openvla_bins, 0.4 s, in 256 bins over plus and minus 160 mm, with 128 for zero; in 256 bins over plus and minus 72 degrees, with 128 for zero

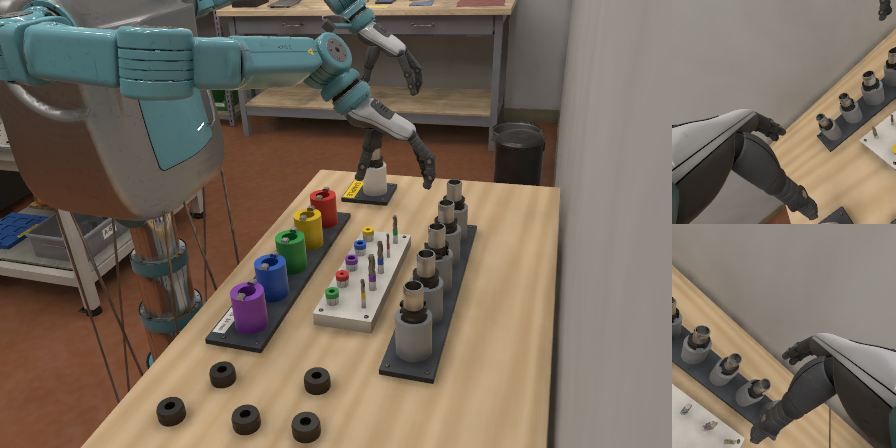R 96 -79 1052, 6 88 47, 95 10 -30, 96, tips 15 -12 123, 24 104 125, 6 106 125. L 115 -297 1367, 6 88 47, -94 -10 31, 96, tips 15 12 123, 24 -104 125, 6 -105 125. Base. Camera 702, -6 -88 -47

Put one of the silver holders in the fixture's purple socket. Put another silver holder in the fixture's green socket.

131 148 120 128 123 126 175 128 141 128 128 115 128 128 115 128 138 165 99 129 133 130 174 128 115 128 128 142 128 128 141 128 128 128 128
